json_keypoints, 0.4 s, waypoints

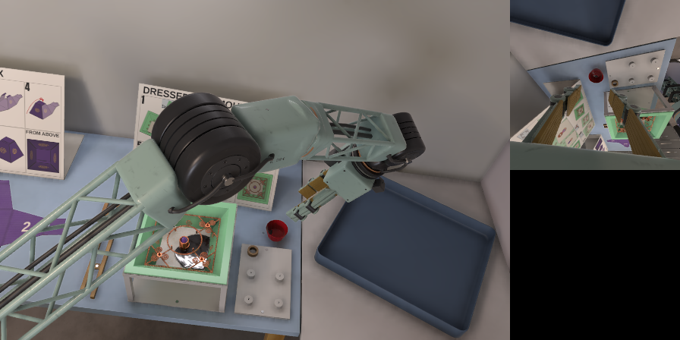R 678 -660 179, 16 43 -89, -94 34 0, 74. Camera -108 -509 1126, 68 -2 -73, 9 -99 10
{"arm": {"points": [658.8, -711.2, 285.8, 722.0, -676.2, 179.1, 634.1, -644.0, 178.7]}}

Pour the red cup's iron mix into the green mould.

{"arm": {"points": [660.2, -711.1, 291.6, 722.0, -677.5, 183.8, 634.2, -645.4, 184.0]}}
